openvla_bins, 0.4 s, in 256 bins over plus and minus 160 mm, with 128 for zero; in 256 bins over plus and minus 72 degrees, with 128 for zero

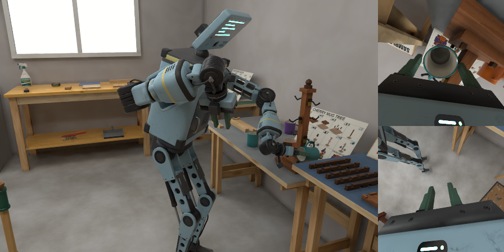R 112 -6 967, 20 73 65, 89 13 -43, 32. L 605 151 1541, 93 19 30, -31 1 95, 89. Base. Camera 706, 0 -96 -29

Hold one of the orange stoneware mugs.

128 128 128 128 128 128 75 98 112 140 128 128 128 207 128 128 128
